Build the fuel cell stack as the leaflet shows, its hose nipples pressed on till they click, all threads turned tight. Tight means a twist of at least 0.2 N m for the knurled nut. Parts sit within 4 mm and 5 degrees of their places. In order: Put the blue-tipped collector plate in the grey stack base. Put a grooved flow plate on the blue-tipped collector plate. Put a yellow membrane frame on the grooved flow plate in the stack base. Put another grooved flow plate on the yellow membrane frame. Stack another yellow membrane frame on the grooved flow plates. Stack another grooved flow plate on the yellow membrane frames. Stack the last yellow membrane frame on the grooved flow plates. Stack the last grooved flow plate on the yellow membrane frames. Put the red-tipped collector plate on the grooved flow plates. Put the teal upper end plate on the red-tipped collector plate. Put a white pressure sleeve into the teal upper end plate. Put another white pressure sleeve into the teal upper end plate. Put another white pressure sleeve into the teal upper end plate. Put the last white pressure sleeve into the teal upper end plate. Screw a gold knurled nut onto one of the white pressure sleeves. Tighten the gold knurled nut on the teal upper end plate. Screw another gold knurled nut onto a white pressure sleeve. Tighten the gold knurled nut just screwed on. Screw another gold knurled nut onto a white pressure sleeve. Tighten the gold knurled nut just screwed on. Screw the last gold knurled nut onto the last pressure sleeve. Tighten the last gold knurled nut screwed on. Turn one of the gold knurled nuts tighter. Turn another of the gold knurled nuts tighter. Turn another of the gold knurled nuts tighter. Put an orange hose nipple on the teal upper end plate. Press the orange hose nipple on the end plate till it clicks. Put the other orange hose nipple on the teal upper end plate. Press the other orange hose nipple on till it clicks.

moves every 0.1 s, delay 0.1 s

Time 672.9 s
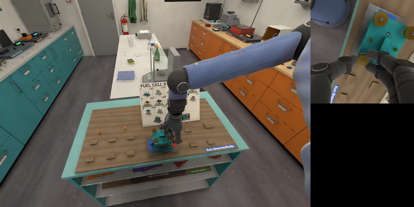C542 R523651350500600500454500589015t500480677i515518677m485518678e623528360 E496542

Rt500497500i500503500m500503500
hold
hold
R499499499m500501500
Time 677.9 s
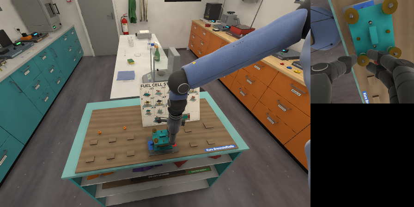C542 R523652350500600500514500599016t500480677i515518679m485519679e615511359 E496542

R499499499501534501500t500505498i500496498m500498499
R499499499501543500500t500513496i500491497m500494497e504506500
R498499499500547500500t500520492i500487495m500490495
R498499500500548500500t500521492i500485495m500488495e504506500
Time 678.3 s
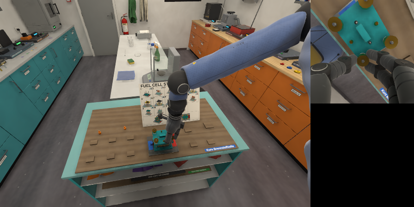C542 R523652350500600500556500583014t500480677i515517678m485516678e616513359 E496542

R499499500500548501500i500485494m500488495
R499498500500549500500e505505499
R499499501500549500500
R499499501500549500500e505503499
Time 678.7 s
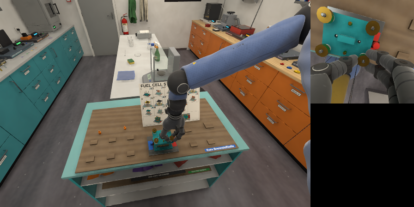C542 R523652350500600500596500527012t500481677i515516678m485515677e617515359 E496542

R500498500500549500500
R500499500500549500500
R500499500501548500500e505507500
R500498500501548500500
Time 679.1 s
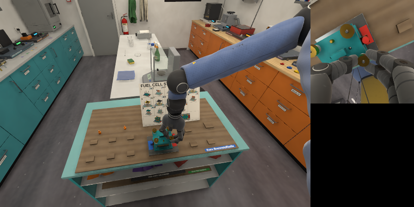C542 R523652350500600499590500457012t500482677i515516678m485515677e618517360 E496542

R500499500500549500500e505505499
R501499500500549501500
R501498500500549500500
R501499499500549500500e504506499
